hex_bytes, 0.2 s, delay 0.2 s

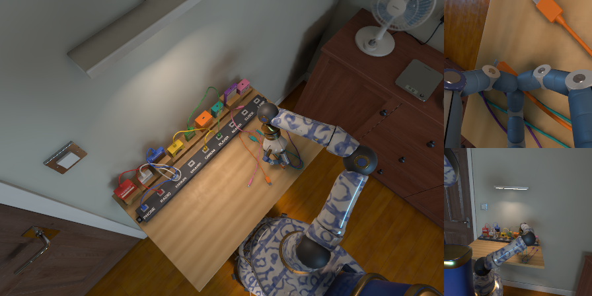R 236 1008 359, 30 86 -41, -50 50 70, 2, tips 0 -9 131, 7 3 133, -11 3 133. Base. Camera 1052, 0 92 39, 100 0 0

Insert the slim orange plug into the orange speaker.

8077FD7EC7F0802800FFF8008107F57F37F37EE8217EC7E3800800800
